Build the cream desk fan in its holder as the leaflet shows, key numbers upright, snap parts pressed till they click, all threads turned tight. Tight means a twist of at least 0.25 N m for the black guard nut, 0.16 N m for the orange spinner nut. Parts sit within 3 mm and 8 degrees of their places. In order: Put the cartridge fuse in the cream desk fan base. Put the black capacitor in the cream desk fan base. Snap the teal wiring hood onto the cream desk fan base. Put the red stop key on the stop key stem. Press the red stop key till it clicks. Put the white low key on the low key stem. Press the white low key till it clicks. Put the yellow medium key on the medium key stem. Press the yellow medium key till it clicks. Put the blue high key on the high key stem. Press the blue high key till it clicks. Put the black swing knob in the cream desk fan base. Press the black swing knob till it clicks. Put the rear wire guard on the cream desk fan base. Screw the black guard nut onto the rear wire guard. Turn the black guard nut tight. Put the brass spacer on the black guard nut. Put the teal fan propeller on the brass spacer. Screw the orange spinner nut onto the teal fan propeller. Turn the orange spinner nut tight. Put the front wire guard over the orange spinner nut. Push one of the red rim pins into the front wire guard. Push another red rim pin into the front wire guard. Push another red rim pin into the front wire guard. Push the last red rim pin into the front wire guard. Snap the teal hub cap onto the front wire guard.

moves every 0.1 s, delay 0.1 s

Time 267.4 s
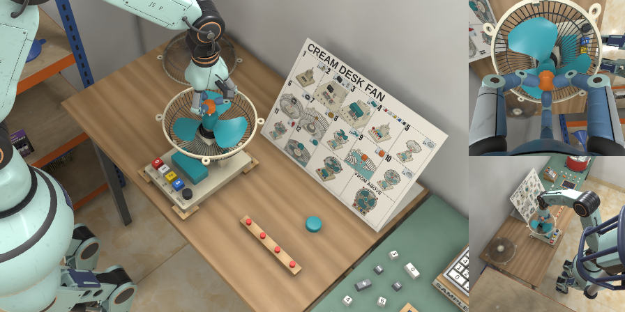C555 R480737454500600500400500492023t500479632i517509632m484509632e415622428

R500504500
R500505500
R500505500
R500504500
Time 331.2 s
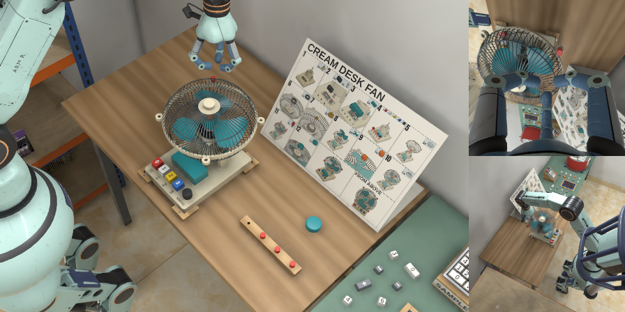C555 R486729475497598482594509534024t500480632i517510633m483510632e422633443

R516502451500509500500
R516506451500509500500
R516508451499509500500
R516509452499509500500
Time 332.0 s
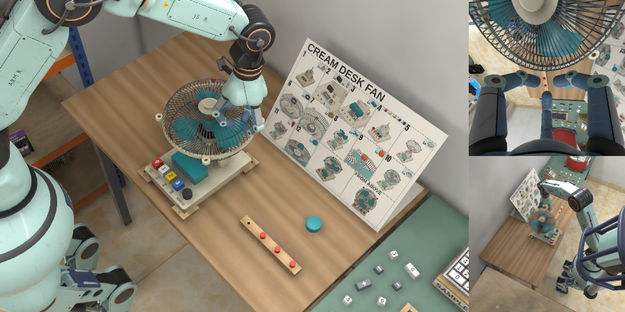C555 R500734432491598484599510507024t500480632i517510633m483510632e429632426

R516511452500509500500
R515515454500509500500
R515521455499509500500
R514527460499509499500
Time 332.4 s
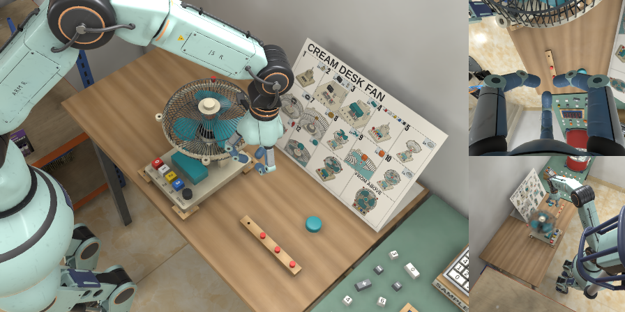C555 R507740411489598485599510493024t500480632i517510633m483510632e436636418

R512534464500509499500
R509540471500509500500
R507545479499509500500
R505548487499509499500
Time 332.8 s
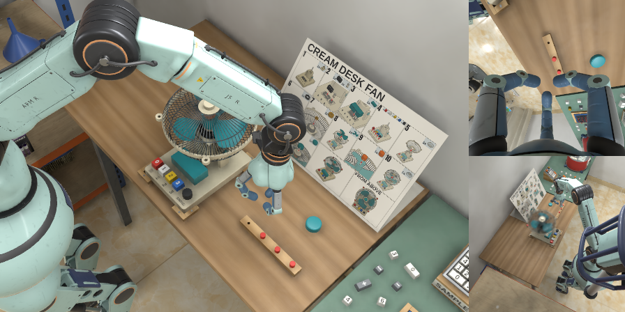C555 R512756397486598487597511479024t500480632i517510633m483510632e446645410

R503550493500508499500
R501547497500508499500
R500541499500507499500
R500527500500505499500
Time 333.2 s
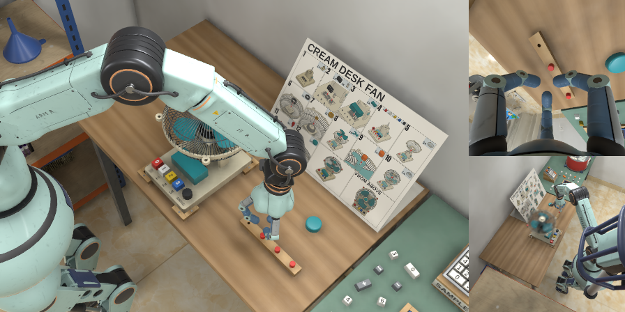C555 R513776394485598488594511467024t500480632i517510633m483510632e454658408

R500515501
R500508501500501500500
R500504500
hold
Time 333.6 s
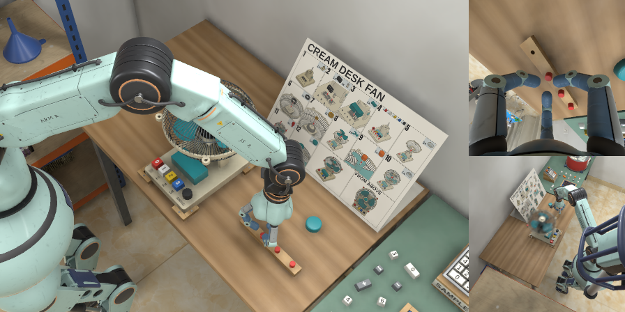C555 R513783394485598489593510464024t500480632i517510633m483510632e457664407

hold
hold
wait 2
R500506500
R500511500499501499500
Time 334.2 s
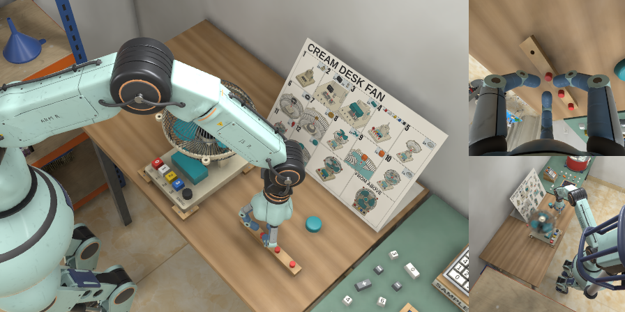C555 R513783394485598489593510464024t500480632i517510633m483510632e457664407

R500510500
R499507501500500500500
R500504500
hold
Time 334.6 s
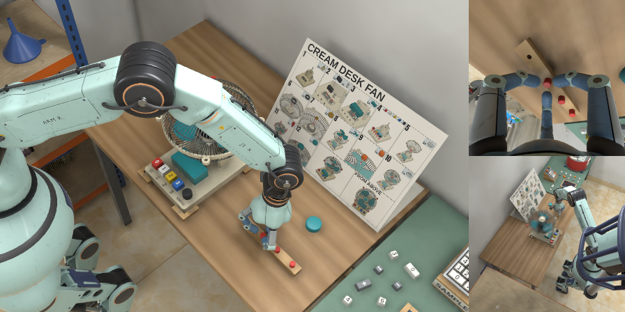C555 R512787394485598488592510463024t500480632i517510633m483510632e458666408

R500501500
hold
R500500500
hold
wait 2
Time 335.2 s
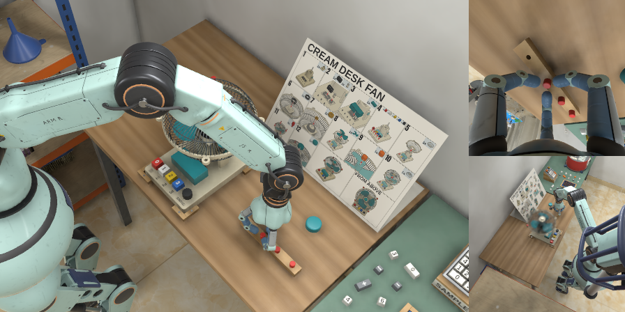C555 R513787394485598488592509463024t500480632i517510633m483510632e458667408

Rt500505500i495498500m504498500
hold
Rt500505500i495497500m504498500
Rt500504500i495497500m504497500
Rt500504500i496497500m504497500
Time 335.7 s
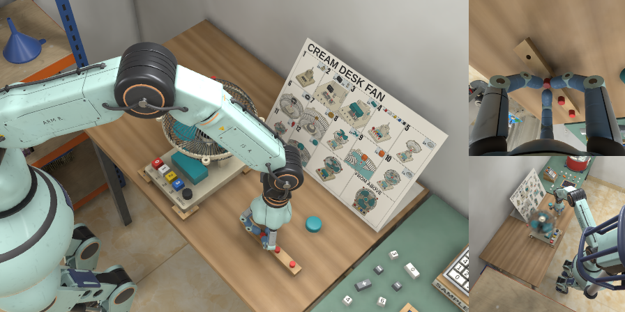C555 R513787394485598488592509463014t500486632i512507633m487508632e458667408

Rt500504500i495497500m504497500
Rt500499500i499500499m502499500
Rt500501499i497498497m503499498
Rt500503497i495497495m505497496
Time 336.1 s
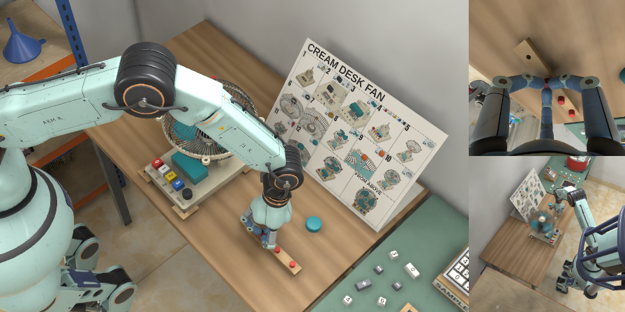C555 R513787394485598488592509463009t500487633i510506633m489506633e458667408

hold
R500494500500501500500
R500483500500502500500t500504497
R500469501500505500500
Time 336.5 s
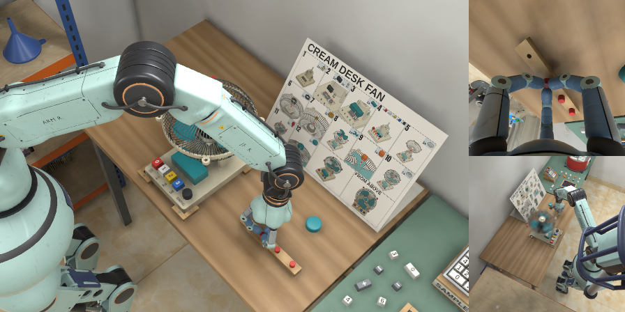C555 R513785394485598488592509462008t500487632i510505633m489506633e458666408

R500457503500509500500
R503451508500512500500
R506450516500513501500
R509456527500513501500
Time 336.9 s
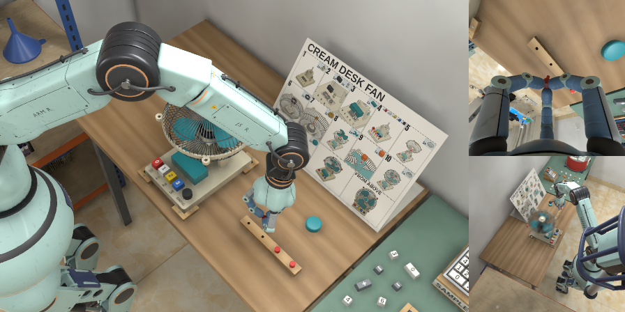C555 R513766397484598491586509449008t500487632i510505633m489506633e453656408

R512466537500513501500
R513472544500514501500
R510478547501513500500
R506480550501513500500
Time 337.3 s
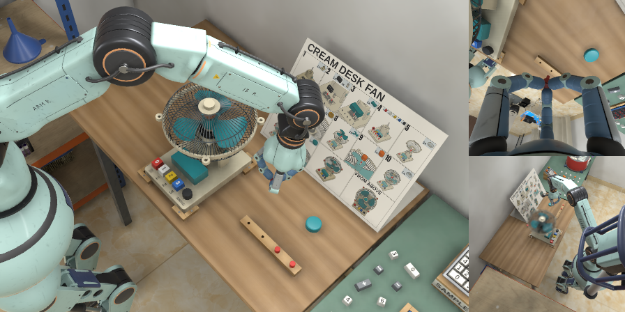C555 R518752414482598494574509433008t500487632i510505633m489506633e451653414

R501480551500513500500
R494481550500513500500
R488481550501514500500
R486484547501513501500
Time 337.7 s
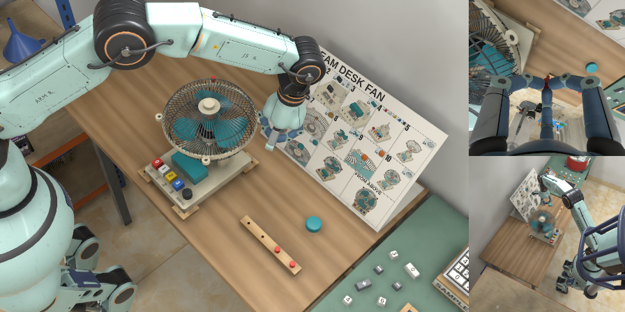C555 R517743436482598497559509420008t500487632i510505633m489506633e449652423

R486488543501511501500
R489496533501508500500m504496496
R494504517500505500500
R498507505
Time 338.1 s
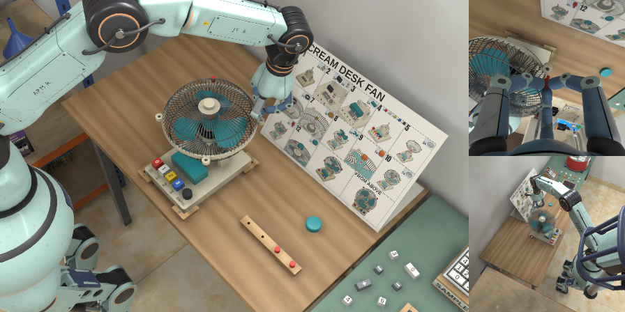C555 R512739452481598500546509412008t500487632i510505633m489506632e445649430

R500505501
R500502501501500500500
hold
hold
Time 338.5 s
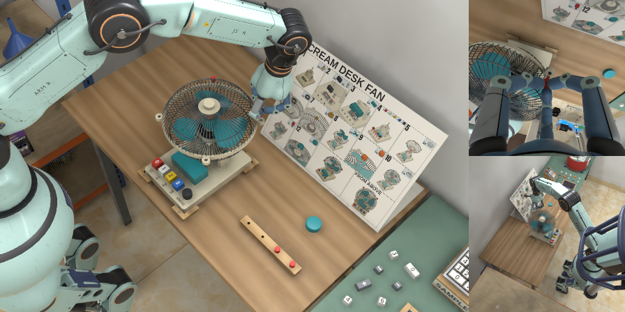C555 R512741453481598501545510411008t500487632i509505633m489506632e445650430

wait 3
R500501500t500505497i494496496m506495495
R500503499i494495496
R500504499
R500503499t500506496
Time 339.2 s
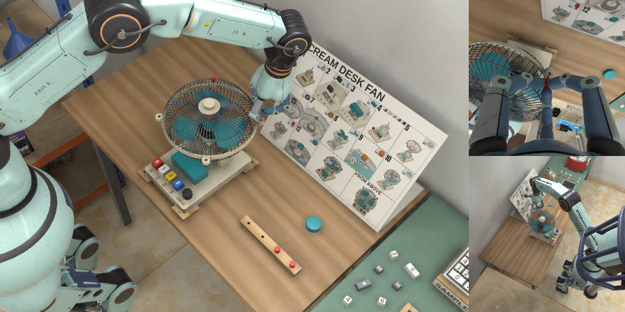C555 R512742453481598501545510411008t500487633i510505633m489506632e445650430

R500503500
R500504500
R500505500
R500505500
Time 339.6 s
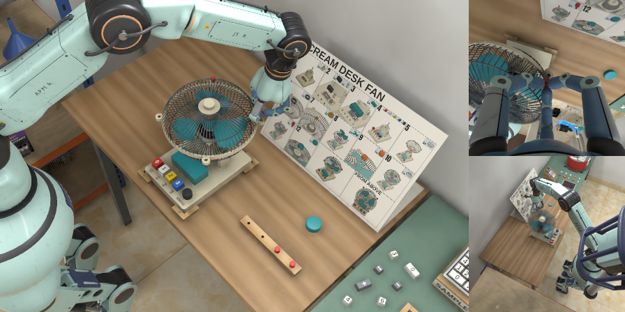C555 R512744453481598501545510411008t500487633i510505633m489506632e445651430

R500505500
R500505500
R499506500
R499506500
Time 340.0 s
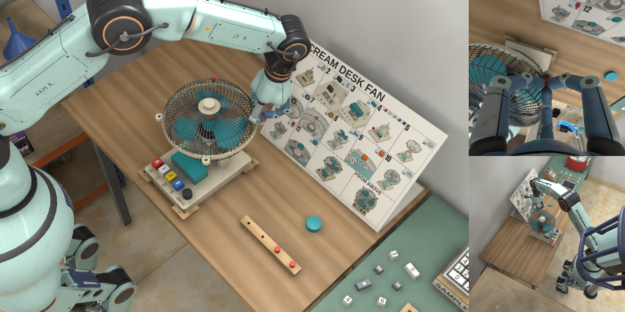C555 R512745453481598501545510411008t500487632i510505633m489506632e446651430

R500506500
R500506500
R499507500
R499508500
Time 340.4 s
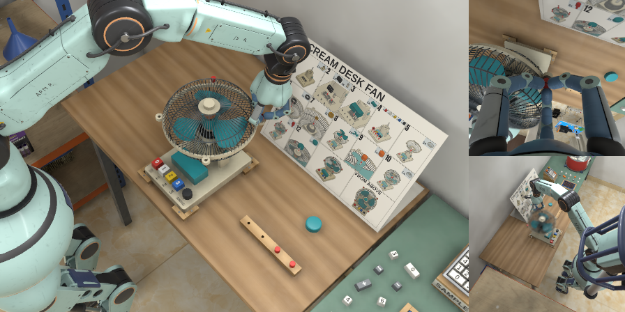C555 R512747453481598501545510411008t500487632i510505633m489506632e446652431

R499509500
R500509500m505494497
R499508500
R499509500
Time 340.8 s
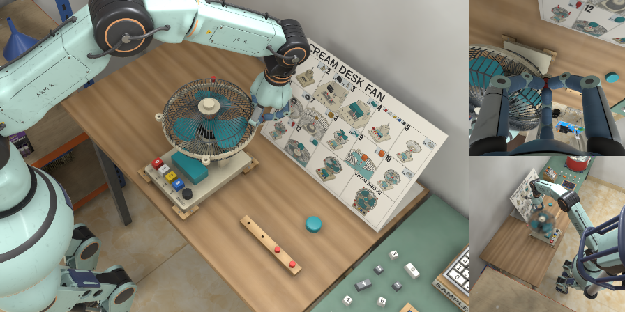C555 R512748453481598501545510411008t500487632i510504632m490506631e446652431

R499511500t500506497i492497495m506497496
R499513500
R499514500
R499516500
R501501500
R500501500
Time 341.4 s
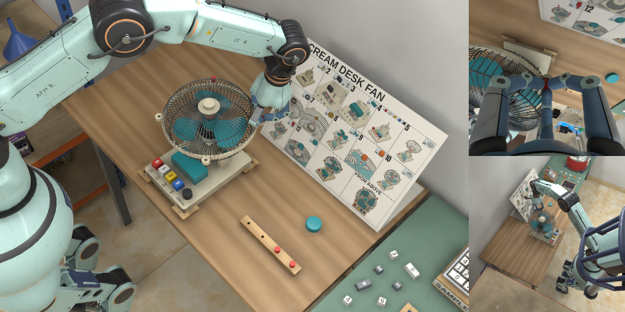C555 R512748453481598501545510411008t500487631i510505632m489506630e447653431

hold
hold
hold
hold
R499501499t500505497i493496495
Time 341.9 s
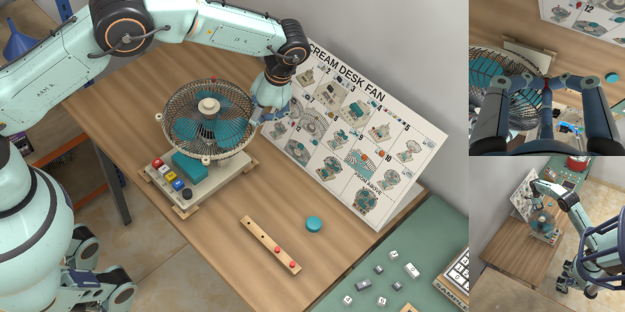C555 R512748453481598501545510411008t500487632i510505632m489506631e446653431

R499500499t500502499i497498498m503498499
R500499500t500499500i500501500m499500500
R500497500t500497500i502502500m497501500
R501493500t500495500i504503500m495503500
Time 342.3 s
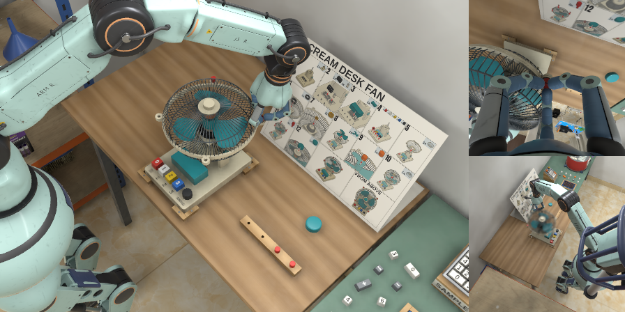C555 R512747453481598501545510411009t500487632i510505632m489506632e446652431

R502489499t500494500i507504500m495503500
R504487494500498500500
R507489487500496500500m498501501
R512499473500492500500
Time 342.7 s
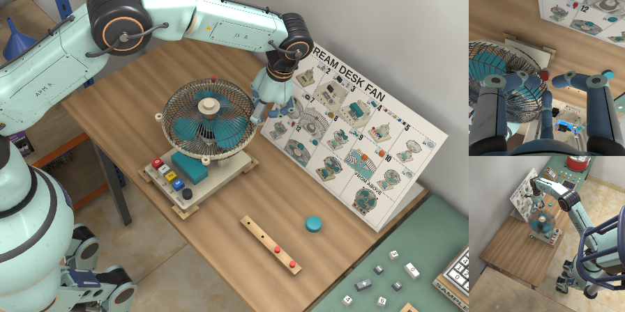C555 R513743451481598501547510412022t500480632i516509632m484509632e446651430

R517511462500487500500m499501501
R520519457499485500500
R519522456499484500500
R515523455500484500500
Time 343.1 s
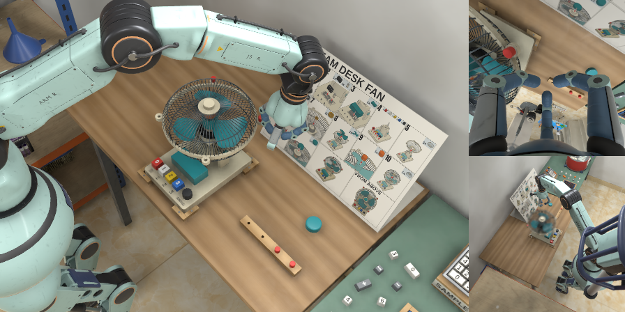C555 R521748434481598497563510423023t500480632i517510632m483510633e451656424

R511523453500484499500
R507524452499484499500t500500501
R502524453499484499500
R497523453500484500500
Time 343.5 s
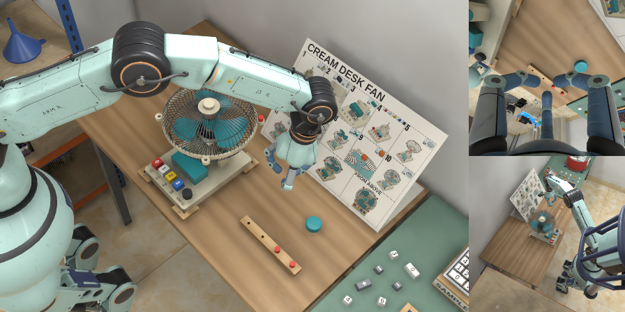C555 R525758414482598492580510441024t500480633i517510632m483510633e456662416

R494523452499484500500
R492526454499484499500
R492529457500484499500
R494531467499485500500
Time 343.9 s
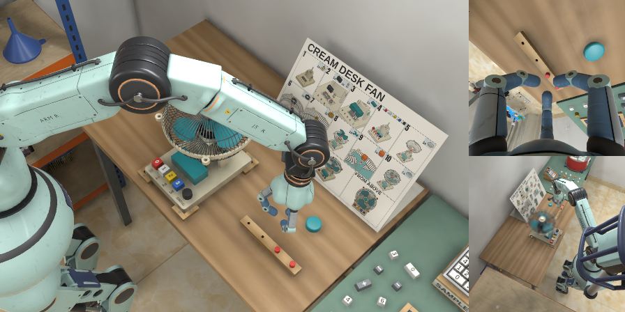C555 R522769393485598489592510462024t500480633i517510632m483510633e457663407

R496533478499487500500
R498525490499491500500
R499515497500495499500
R500508500500498499500
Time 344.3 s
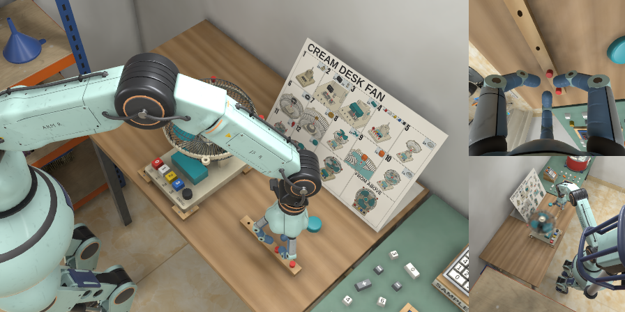C555 R521782385487598486597510479024t500480633i517510632m483510633e459669403

R500505500500499500500
hold
hold
hold
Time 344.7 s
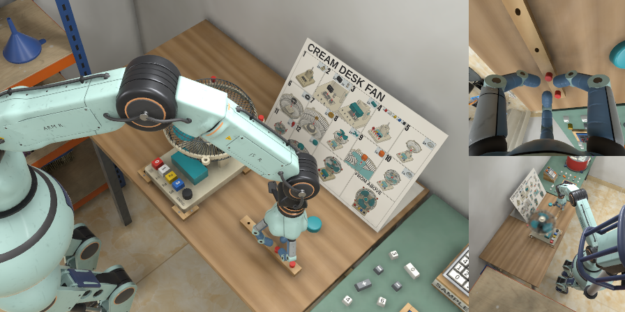C555 R521783385487598486597510480024t500480633i517510632m483510633e459670403

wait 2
R500505501
R500510501
R501510500
R501507500
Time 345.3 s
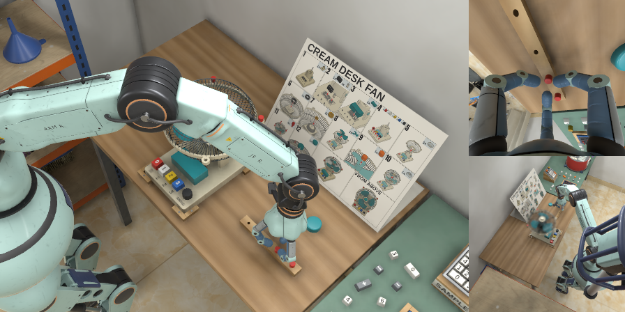C555 R521785385487598486597510479024t500480633i517510632m483510633e460671403

R500504500
R500502500
hold
hold
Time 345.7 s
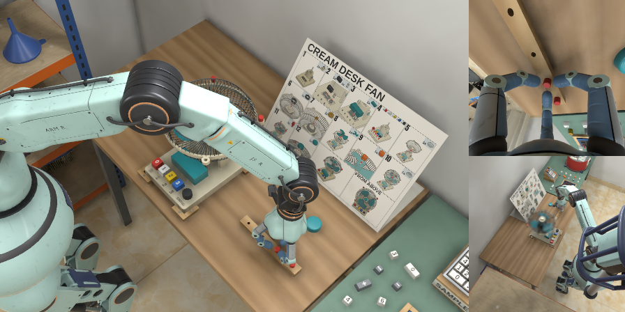C555 R521787385487598486597510480024t500480633i517510632m483510633e460673403

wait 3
Rt500505500i496498500m504497500
hold
Rt500505500i496498500m504497500
Rt500504500i496498500m505497500
